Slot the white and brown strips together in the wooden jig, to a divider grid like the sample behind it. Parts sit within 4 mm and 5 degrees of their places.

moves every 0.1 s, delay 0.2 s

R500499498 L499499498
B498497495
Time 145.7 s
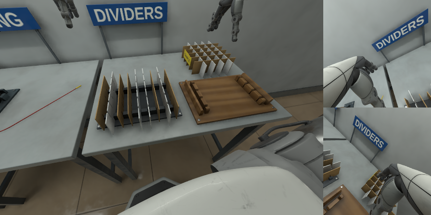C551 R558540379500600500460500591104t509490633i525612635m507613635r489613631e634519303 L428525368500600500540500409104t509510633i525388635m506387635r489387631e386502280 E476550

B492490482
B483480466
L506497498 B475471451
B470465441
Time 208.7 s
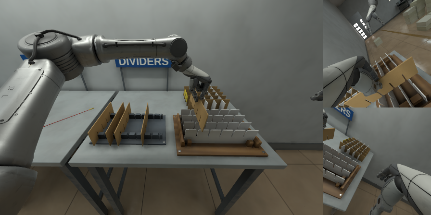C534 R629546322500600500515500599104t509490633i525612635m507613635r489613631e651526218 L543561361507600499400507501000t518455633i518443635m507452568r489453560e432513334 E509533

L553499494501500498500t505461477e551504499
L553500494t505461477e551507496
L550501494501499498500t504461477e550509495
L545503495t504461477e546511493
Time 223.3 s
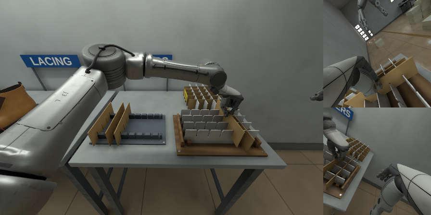C534 R628546322500600500515500599104t509490633i525612635m507613635r489613631e651526218 L575580358511599500401511501000t518456633i518444635m507451568r489453560e461521336 E509533

L498508498t505461477
L498503499t505461477
Lt505461477
Lt505461477
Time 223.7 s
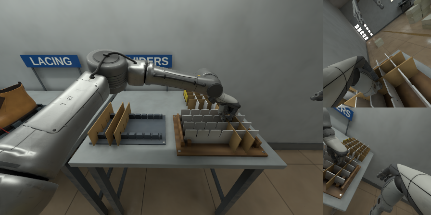C534 R628546322500600500515500599104t509490633i525612635m507613635r489613631e651526218 L575588357511599500401511501000t518456633i518444635m507451568r489453560e461525337 E509533

Lt505461477
Lt502478491i504523489
Lt500499500i500501500
L499499499t500501500i500499500
hold
Lt500500499i500500499
Lt500500499i500500499
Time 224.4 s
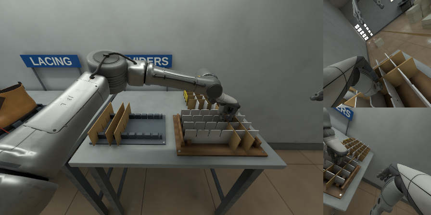C534 R628546322500600500515500599104t509490633i525612635m507613635r489613631e651526218 L575588358511599500401511501000t517458634i518442636m507451568r489453560e461525337 E509533

Lt499504499i499495499m500500501
Lt499507500i499492499m500500502r500502505
Lt499507501i499492500m500501508r501503507
Lt499503501i499496501m500501505r501503507
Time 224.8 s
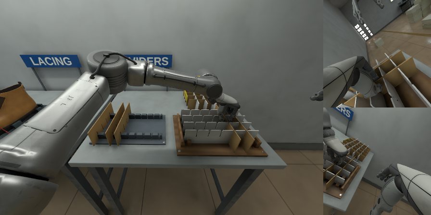C534 R628546322500600500515500599104t509490633i525612635m507613635r489613631e651526218 L575588358511599500401511501000t517459633i518441635m507451568r489453560e461525337 E509533

L499494499t500500501m500501507r500501506
L499484499m500500506r500500504e502492497
L492475500i500501500
L481469500
